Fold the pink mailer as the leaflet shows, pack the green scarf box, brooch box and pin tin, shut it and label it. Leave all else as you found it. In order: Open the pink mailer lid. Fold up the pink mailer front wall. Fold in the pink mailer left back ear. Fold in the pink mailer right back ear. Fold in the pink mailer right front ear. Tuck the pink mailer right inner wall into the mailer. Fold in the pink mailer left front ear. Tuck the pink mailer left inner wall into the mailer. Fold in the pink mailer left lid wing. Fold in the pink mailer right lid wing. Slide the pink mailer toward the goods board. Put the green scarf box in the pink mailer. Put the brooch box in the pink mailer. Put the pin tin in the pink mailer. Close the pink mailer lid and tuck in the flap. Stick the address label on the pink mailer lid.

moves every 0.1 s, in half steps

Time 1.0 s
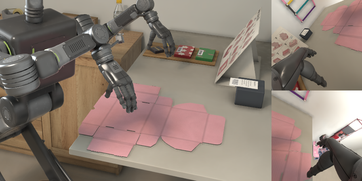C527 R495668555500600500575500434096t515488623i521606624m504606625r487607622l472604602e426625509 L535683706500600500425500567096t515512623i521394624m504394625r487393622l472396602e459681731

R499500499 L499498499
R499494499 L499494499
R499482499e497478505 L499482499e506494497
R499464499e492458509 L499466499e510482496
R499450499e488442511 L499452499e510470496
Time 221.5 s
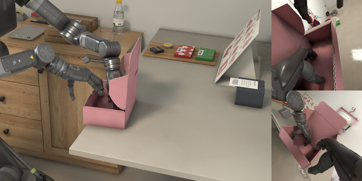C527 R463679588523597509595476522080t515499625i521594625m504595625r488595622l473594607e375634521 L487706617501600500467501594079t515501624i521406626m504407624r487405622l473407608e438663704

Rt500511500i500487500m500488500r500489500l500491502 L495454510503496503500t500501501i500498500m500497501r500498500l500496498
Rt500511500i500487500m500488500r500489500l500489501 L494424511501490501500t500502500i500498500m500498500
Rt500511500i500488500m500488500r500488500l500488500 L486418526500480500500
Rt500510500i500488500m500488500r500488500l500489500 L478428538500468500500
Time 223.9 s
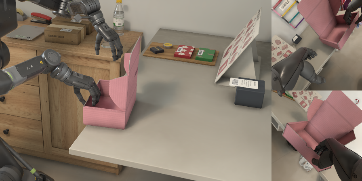C527 R464694602521598502598479507020t515529625i521564625m504565625r488564622l472567610e386648533 L477677676500600500419500558084t515503624i521404626m504404625r487404622l472403606e420650756

hold
hold
hold
Rt500505500i500497500m500497500r500496500l500496500 L499498499
Rt500506500i500496500m500496500r500494500l500494500
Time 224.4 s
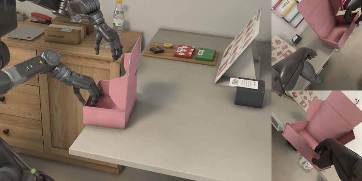C527 R464694602521598502598479507017t515531625i521563625m504563625r488563622l472565610e385648533 L476677676500600500419500558084t515503624i521404626m504404625r487404622l472403606e419650757

Rt500506500i500495500m500496500
Rt500506500i500495500m500496500r500494500l500494500
Rt500505500i500495500m500496500r500494500l500494500
Rt500505500i500495500m500496500r500494500l500494500
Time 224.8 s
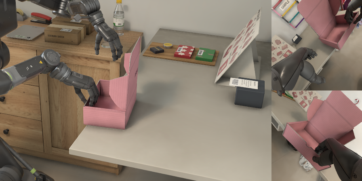C527 R464694602521598502598479507005t515537625i521557625m504558625r488555622l472557610e385648533 L476677676500600500419500558084t515503624i521404626m504404625r487404622l472403606e420650757

Rt500506499i500495500m500495500r500495499l500494500
Rt500501499i500499500m500495500
Rm500495500
Rt500504499i500497499m500501500r500497500l500498499
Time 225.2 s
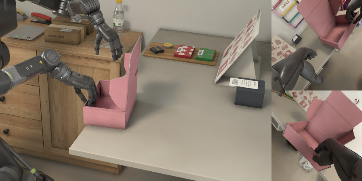C527 R464694602521598502598479507002t515538625i521556626m504553625r488551621l472553610e385648533 L476677676500600500419500558084t515503624i521404626m504404625r487404622l472403606e420650757

Rt501514496i499491497m500499499
Rt502523492i499487496m500497498
Rt503527488i498484493m501495497
Ri499483493r501496498
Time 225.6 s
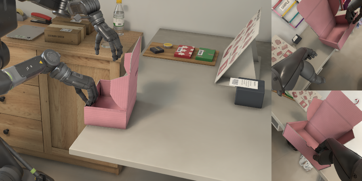C527 R464694602521598502598479507000t515542624i520556626m504553624r488550622l472551609e385648533 L476677676500600500419500558084t515503624i521404626m504404625r487404622l472403606e420650757

Rt502524489i499482492m501495497l500499500
hold
hold
hold
R496498496
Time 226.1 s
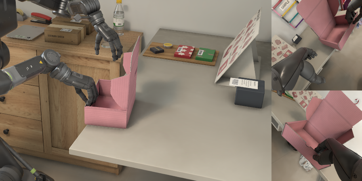C527 R464694602521598502598479507000t516542624i523555626m505553624r488549621l472550609e385648533 L476677676500600500419500558084t515503624i521404626m504404625r487404622l472403606e420650757

R487498485500504500500
R477498472500508500500
R471498464500510500500
R468498461500510500500e470488476
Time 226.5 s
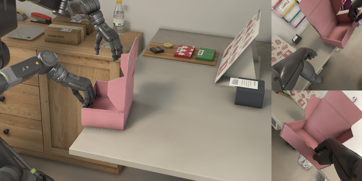C527 R461694597521598501598479503000t516542624i523555626m505553624r488550622l472550609e382648530 L477678676500600500419500558084t515503624i521404626m504404625r487404622l472403606e420650757

R469498463500510500500
R474498465500510500500
R483498478
hold
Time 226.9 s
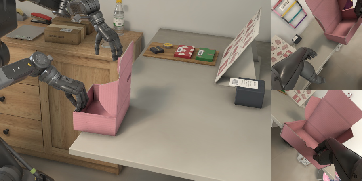C527 R456694591521598500598479497000t516542624i523555626m505553624r488550622l472550609e376646526 L476677676500600500419500558084t515503624i521404626m504404625r487404622l472403606e420650757

hold
hold
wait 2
B505505500
B514514500
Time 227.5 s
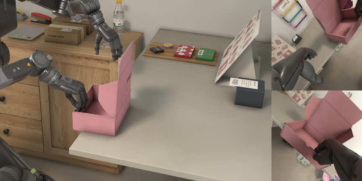C527 R456694591521598500598479497000t516542624i523555626m505553624r488550622l472550609e377646527 L477677676500600500419500558084t515503624i521404626m504404625r487404622l472403606e420650757

B523524500
B531532500
B538539499
B543545499
